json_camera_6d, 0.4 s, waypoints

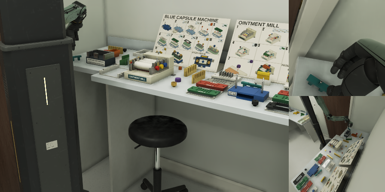R -431 -294 2078, 0 94 34, -45 -31 84, 27, tips 20 33 149, 31 79 150, 8 79 150, -13 49 80. Base. Camera 533, -1 -94 -35
{"arm": {"position": [-0.431, -0.294, 2.078], "rotation": [-0.895, 0.155, -0.418, -0.446, -0.307, 0.841], "gripper": 0.027, "thumb": [0.020, 0.033, 0.149], "index": [0.031, 0.079, 0.150], "middle": [0.008, 0.079, 0.150], "ring": [-0.013, 0.049, 0.080]}, "base": [0.000, 0.000, 0.000]}

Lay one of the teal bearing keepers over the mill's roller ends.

{"arm": {"position": [-0.431, -0.290, 2.080], "rotation": [-0.897, 0.154, -0.414, -0.442, -0.310, 0.842], "gripper": 0.028, "thumb": [0.020, 0.032, 0.149], "index": [0.031, 0.079, 0.150], "middle": [0.008, 0.079, 0.150], "ring": [-0.014, 0.049, 0.080]}, "base": [0.000, 0.000, 0.000]}
